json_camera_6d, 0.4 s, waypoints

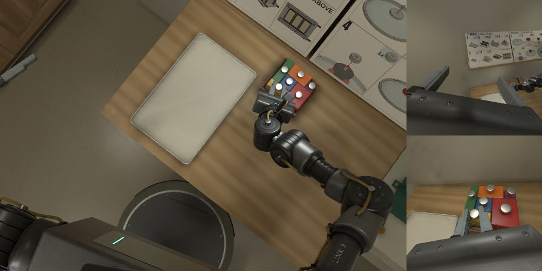R 230 -147 1226, 28 -69 67, 94 35 -4, 20. L -368 -195 770, 78 -60 15, 58 80 16, 110. Camera 2123, 0 -13 -99
{"right": {"position": [0.230, -0.147, 1.226], "rotation": [0.205, -0.639, -0.741, 0.937, 0.347, -0.039], "gripper": 0.020}, "left": {"position": [-0.368, -0.195, 0.770], "rotation": [0.213, 0.038, -0.976, 0.585, 0.796, 0.159], "gripper": 0.110}}

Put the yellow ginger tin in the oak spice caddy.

{"right": {"position": [0.231, -0.147, 1.228], "rotation": [0.205, -0.638, -0.742, 0.937, 0.348, -0.040], "gripper": 0.035}, "left": {"position": [-0.368, -0.194, 0.770], "rotation": [0.212, 0.038, -0.976, 0.585, 0.796, 0.158], "gripper": 0.110}}
